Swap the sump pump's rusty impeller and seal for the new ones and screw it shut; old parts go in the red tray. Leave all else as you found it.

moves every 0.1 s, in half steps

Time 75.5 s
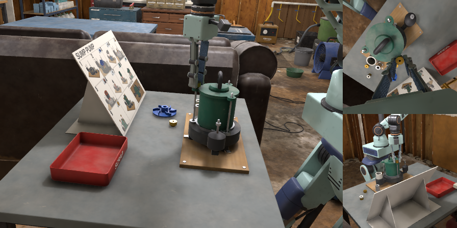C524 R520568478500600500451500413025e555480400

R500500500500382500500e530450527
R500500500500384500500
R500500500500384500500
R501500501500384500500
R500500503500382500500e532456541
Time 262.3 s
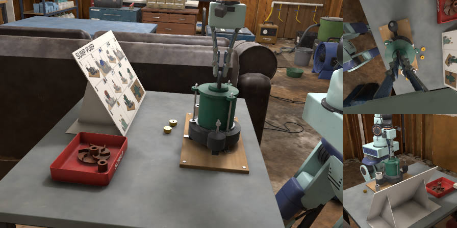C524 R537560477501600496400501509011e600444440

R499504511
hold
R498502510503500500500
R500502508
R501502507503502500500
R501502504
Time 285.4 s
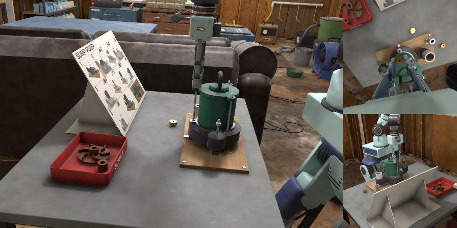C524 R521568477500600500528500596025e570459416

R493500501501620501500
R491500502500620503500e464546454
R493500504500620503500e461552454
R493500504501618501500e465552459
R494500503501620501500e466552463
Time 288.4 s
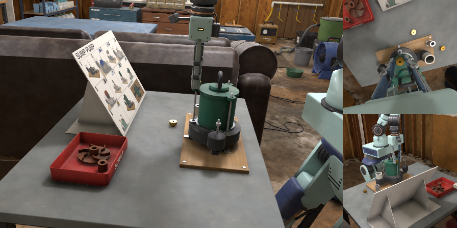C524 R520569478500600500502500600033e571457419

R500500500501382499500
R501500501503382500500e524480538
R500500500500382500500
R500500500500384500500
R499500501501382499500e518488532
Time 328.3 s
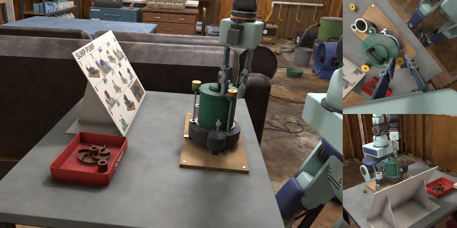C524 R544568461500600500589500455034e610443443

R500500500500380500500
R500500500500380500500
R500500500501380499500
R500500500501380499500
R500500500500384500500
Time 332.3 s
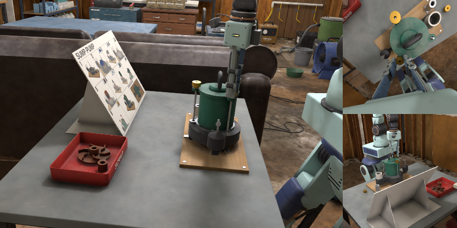C524 R544569461500600501552499585025e610443443

R500500500499608501500
R500500500499610501500
R500500500499610501500
R500500500499610501500
R500500500499612501500
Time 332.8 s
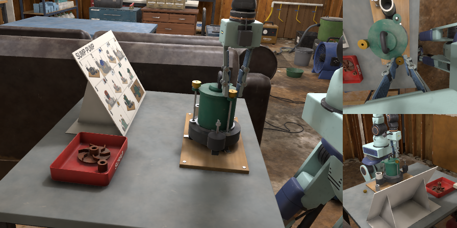C524 R544569461501600500600499500025e610443443

R500500500500612503500
R500500500500608503500
R500500500500592503500
R500500500500570503500
R500500500501542501500
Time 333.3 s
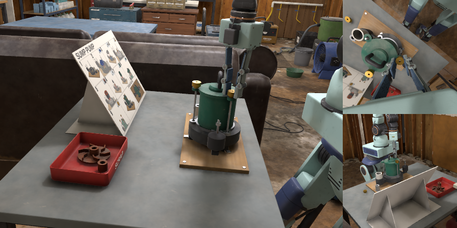C524 R544569461500600500568500427025e610443443

R500500500500516500500
hold
hold
R500500500500514500500
R500500500500528500500
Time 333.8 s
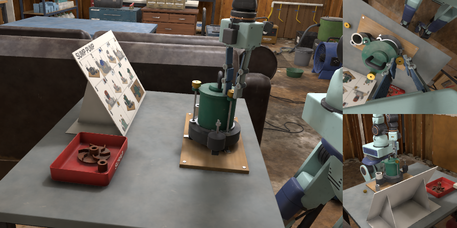C524 R544569461500600500562500421025e610443443

R500500500500532500500
R500500500500534500500
R500500500500534500500
R500500500500532500500
R500500500500522500500
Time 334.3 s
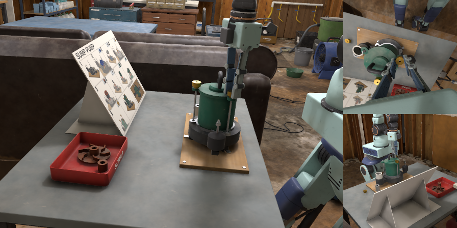C524 R544569461500600500539500408025e610443443

hold
hold
R500500500500504500516
hold
hold
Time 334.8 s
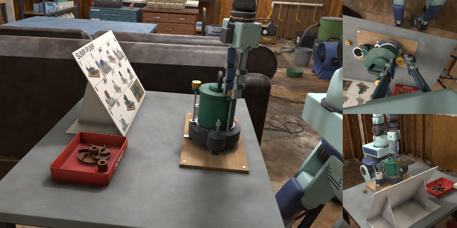C524 R544569461500600500536500407037e610443443

hold
hold
hold
R500498500500498500500
R500478500500492500500
R500456500500484500500
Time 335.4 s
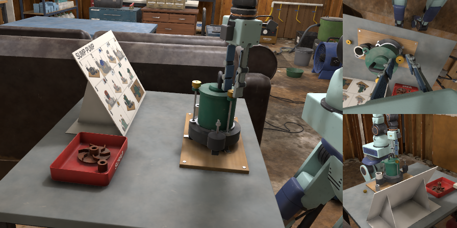C524 R544565461500600500540500408041e611443443

R501438499500478500500
R501428501500474500500
R501416510500468500500
R500418521500462500500
R500444541500460500500
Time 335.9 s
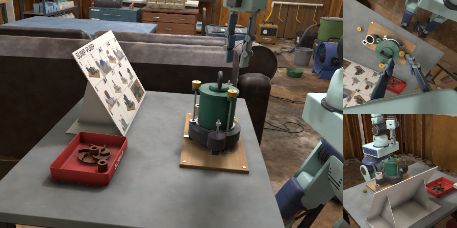C524 R544545464499600500565501424041e624443444

R500474559500456497500
R501512581500452497500
R500538595501450499500
R500550600501452501500
R498552599501456501500
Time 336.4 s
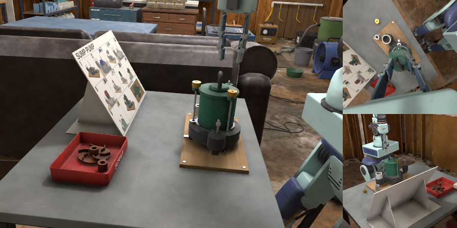C524 R544551487500600499591500459041e613443445

R500554600503458500500
R500552600503460500500
R501554599503460500500
R501554599503460500500
R498556599503456500500
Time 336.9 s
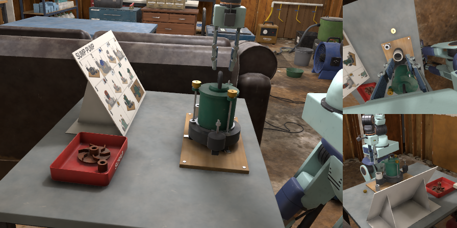C524 R544566514500600499600500495041e588448451

R498558596503454500500
R500568586503450500500
R501578578501448501500
R498590564501452501500
R499598547501460501500
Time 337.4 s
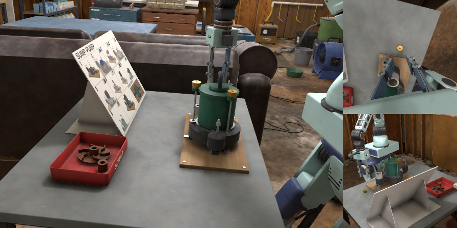C524 R544587535500600499592500539041e572461471

R497600527503464500500
R499598514503466500500
R498578504501472501500
R499552499501480501500
R499524499
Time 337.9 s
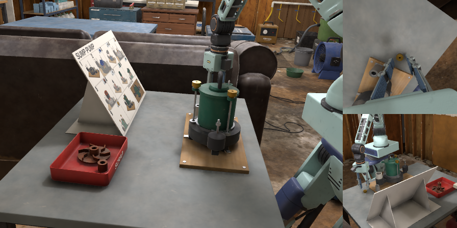C524 R544607538500600500579500561041e566472483

hold
hold
hold
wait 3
R501520499
R501538499
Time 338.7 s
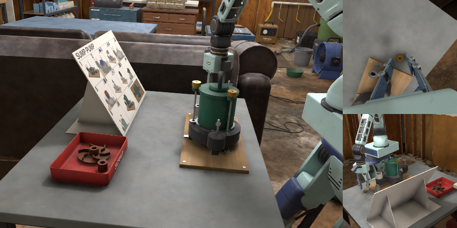C524 R544609538500600500580500561041e566473484

R501534499
R500516500
hold
hold
R500500500500500500473
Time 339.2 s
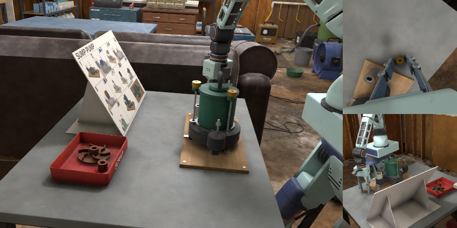C524 R544614538500600500580500561041e565475486

hold
hold
hold
hold
hold
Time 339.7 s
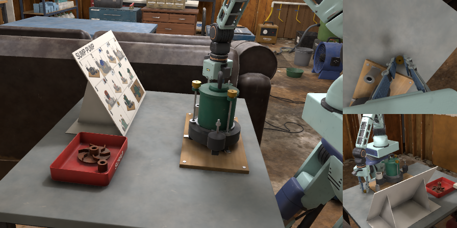C524 R544614538500600500580500561025e565475486

hold
hold
R500494500500496500500
R500482500500488500500
R500452500500468500500
R501422499500450500500
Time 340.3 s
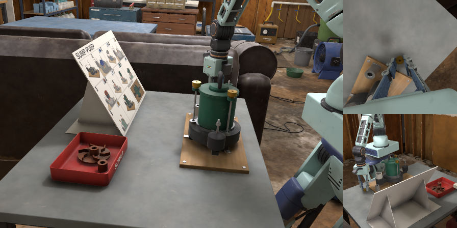C524 R544609538500600500572500570025e567472485

R502402496500440500500
R500396492499434499500
R502394485499434499500
R501398475499434499500
R502402460500428500500
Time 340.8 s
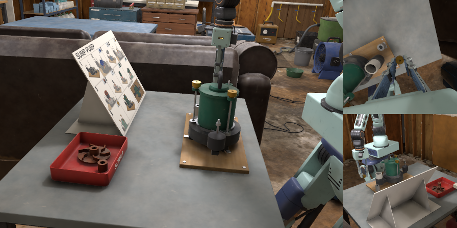C524 R544581534499600500519500598025e582457475

R502408449500422497500
R502414436500420497500
R502420428499422499500
R505426422499426499500
R504428421497428500500
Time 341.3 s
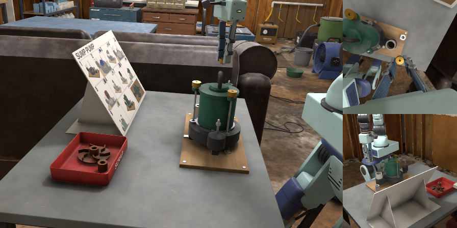C524 R545558517500600501448499586025e598447458

R502432419499428499500
R502434419499424499500
R502450428499420499500
R501470439499418499500
R501496450499428499500
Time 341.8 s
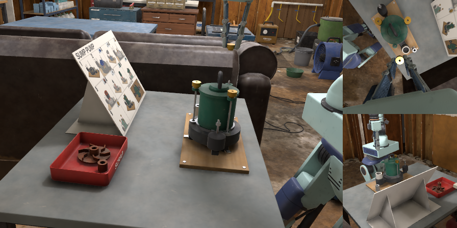C524 R546543497500600501405499530025e611443445

R499518457497434500500
R499550469499432499500
R500576479500428500500
R499582490500438500500
R500568497500452500500
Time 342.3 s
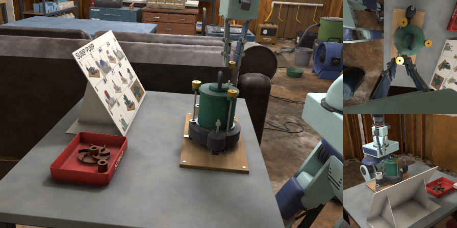C524 R547557490500600500405500468025e609443446

R500542500500470500500
R500520500501486501500
hold
hold
hold
hold
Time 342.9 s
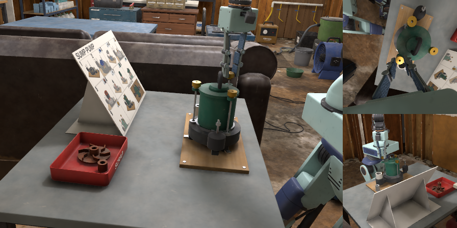C524 R547563489500600501411500455025e606444447

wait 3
R501502501
R503506503
R503510503
R500510503
R499510501
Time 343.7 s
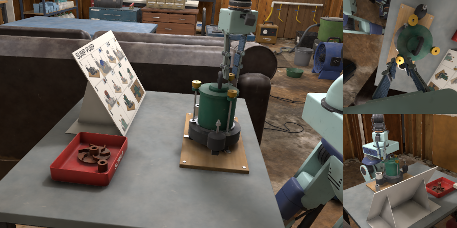C524 R547565490500600500411500455025e605444448

R500512500
R503514500
R501496501
hold
hold
